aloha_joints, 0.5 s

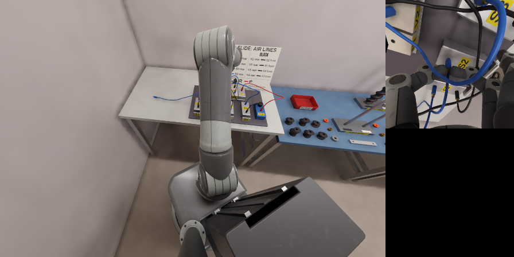R joints 17 38 -31 92 9 77 114, 526 -318 905, 3 20 -98, -97 25 2, 4, tips 0 -17 160, 30 95 176, 0 11 161, -30 97 175. Torso joints 689. Base. Head -27 57. Camera 2 126 1545, 48 -25 -84, -45 -89 0
[0.299, 0.658, -0.537, 1.600, 0.154, 1.348, 1.992, 0.03, 0.000, -0.017, 0.160, 0.030, 0.095, 0.176, 0.000, 0.011, 0.161, -0.030, 0.097, 0.175, 0.689, 0.000, 0.000, 0.000, -0.470, 0.997]

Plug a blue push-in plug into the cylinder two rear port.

[0.292, 0.667, -0.541, 1.616, 0.172, 1.298, 2.000, 0.00, 0.000, 0.003, 0.145, 0.030, 0.095, 0.176, 0.000, -0.019, 0.139, -0.030, 0.094, 0.177, 0.688, 0.000, 0.000, 0.000, -0.470, 0.997]
